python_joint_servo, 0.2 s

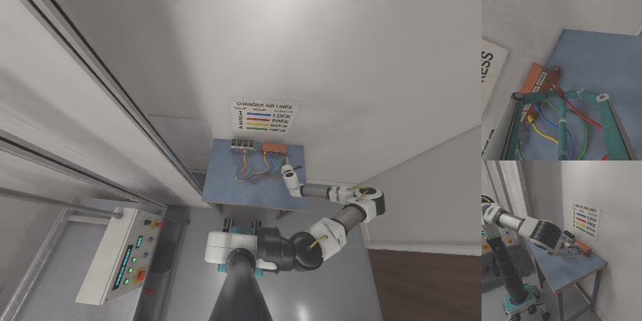R joints 79 59 -132 115 -7 -53 -65, 593 -271 65, 73 -3 -68, -68 2 -73, 11, tips 0 -14 200, 9 7 198, -8 7 198. Torso joints 506. Base. Camera 38 -5 1151, 44 5 -89, 9 -100 -1
arm.servo_j([1.372, 1.022, -2.303, 2.003, -0.115, -0.931, -1.126])
arm.gripper.move(0.011)
arm.move_thumb(0.000, -0.014, 0.200)
arm.move_index(0.009, 0.007, 0.198)
arm.move_middle(-0.008, 0.007, 0.198)
torso.move(0.506)
base.move(0.000, 0.000, 0.000)

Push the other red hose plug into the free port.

arm.servo_j([1.286, 0.999, -2.197, 1.906, -0.104, -0.866, -1.173])
arm.gripper.move(0.000)
arm.move_index(0.000, 0.007, 0.195)
arm.move_middle(0.002, 0.005, 0.194)
